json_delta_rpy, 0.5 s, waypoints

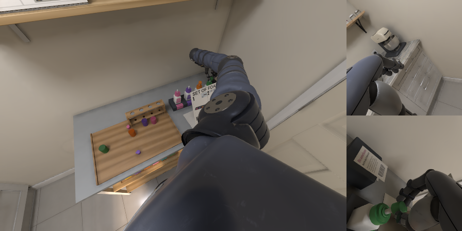R 283 -798 178, -34 0 -94, -58 -79 21, 14, tips 14 30 124, 23 59 125, 7 59 125, -10 43 56, -22 42 51. L 429 420 391, 32 11 -94, -88 -32 -34, 96, tips 15 12 123, 21 -106 124, 4 -106 125, -13 -107 122, -28 -104 102. Base. Head -54 55. Camera 92 -57 708, 34 -46 -82, -81 -59 0

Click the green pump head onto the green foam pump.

{"right": {"position": {"x": 3.2, "y": 2.4, "z": 0.0}, "rotation": {"roll": 0.1, "pitch": 0.0, "yaw": -0.5}, "grip": 0.00, "thumb": {"thumb_x": 2.6, "thumb_y": 15.1, "thumb_z": -4.4}, "index": {"index_x": -1.5, "index_y": -7.6, "index_z": -2.6}, "middle": {"middle_x": -0.5, "middle_y": -7.7, "middle_z": -3.5}, "ring": {"ring_x": -0.1, "ring_y": 0.3, "ring_z": -0.2}, "little": {"little_x": 0.6, "little_y": -0.7, "little_z": 0.7}}, "left": {"position": {"x": 0.0, "y": -0.7, "z": 1.2}, "rotation": {"roll": 0.2, "pitch": 0.2, "yaw": -0.1}}, "head": {"pan": 0.1, "tilt": 0.0}}
